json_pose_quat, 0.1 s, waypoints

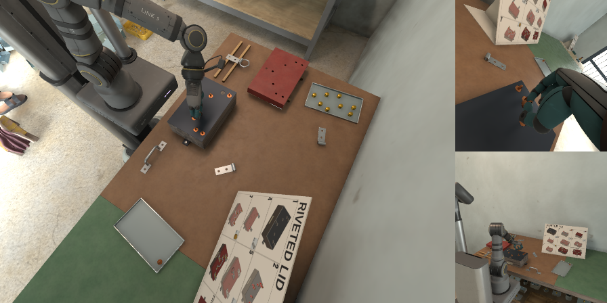R 410 39 108, 8 -10 -99, 38 -92 13, 0, tips 15 30 90, 16 45 91, 6 37 56. Base. Camera 675 -208 702, -19 29 -94, 85 52 -1
{"arm": {"position": [0.410, 0.039, 0.108], "rotation": [0.059, 0.978, 0.196, 0.030], "gripper": 0.000, "thumb": [0.015, 0.030, 0.090], "index": [0.016, 0.045, 0.091], "middle": [0.006, 0.037, 0.056]}, "base": [0.000, 0.000, 0.000]}

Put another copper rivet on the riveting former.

{"arm": {"position": [0.417, 0.125, 0.108], "rotation": [0.053, 0.973, 0.221, 0.033], "thumb": [0.015, 0.032, 0.089], "index": [0.016, 0.043, 0.090], "middle": [0.006, 0.037, 0.057]}, "base": [0.000, 0.000, -0.001]}
